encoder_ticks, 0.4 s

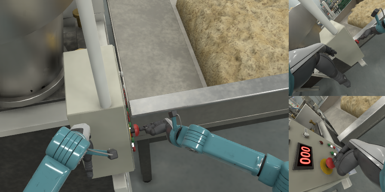R joints 68 -4 -67 56 33 -42 135, 644 153 1067, 28 91 -29, 73 -40 -55, 0, tips 21 44 80, 17 48 125, 6 44 75. L joints 84 62 -46 114 71 -98 42, 471 315 1245, 0 0 -100, -100 0 0, 96, tips 15 12 123, 21 -106 124, 4 -106 125. Torso joints 390. Camera -77 218 2081, 64 -7 -76, -18 -98 -6
2820,2004,1284,2687,2429,1574,3580,0,21,44,80,17,48,125,6,44,75,2999,2751,1526,3340,2860,929,2527,96,15,12,123,21,-106,124,4,-106,125,390

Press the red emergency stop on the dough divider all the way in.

2814,2118,1266,2808,2466,1565,3586,0,21,44,80,17,49,125,6,44,75,2999,2751,1527,3340,2860,929,2528,96,15,12,123,21,-106,124,4,-106,125,390
